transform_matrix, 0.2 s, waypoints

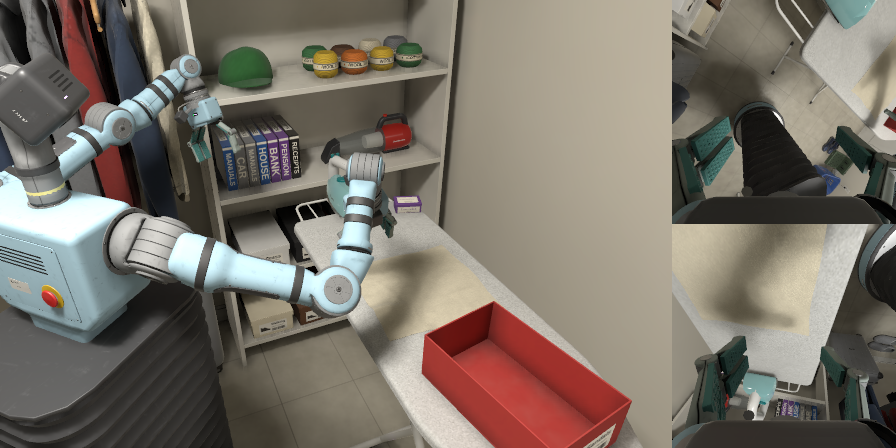R 427 -426 1007, 39 14 -91, -69 70 -19, 91. L 520 17 1100, -8 -34 -94, -12 -93 35, 120. Camera -481 -766 1624, 78 36 -52, 40 -92 -3
right matrix: -0.609 -0.690 0.391 0.427 -0.701 0.699 0.141 -0.426 -0.370 -0.188 -0.910 1.007; gripper: 0.091
left matrix: 0.989 -0.121 -0.082 0.520 -0.142 -0.928 -0.344 0.017 -0.034 0.352 -0.936 1.100; gripper: 0.120

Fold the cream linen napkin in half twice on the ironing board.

right matrix: -0.661 -0.629 0.408 0.433 -0.624 0.764 0.167 -0.415 -0.417 -0.144 -0.898 1.012
left matrix: 0.989 -0.121 -0.082 0.520 -0.143 -0.928 -0.344 0.017 -0.035 0.352 -0.935 1.101
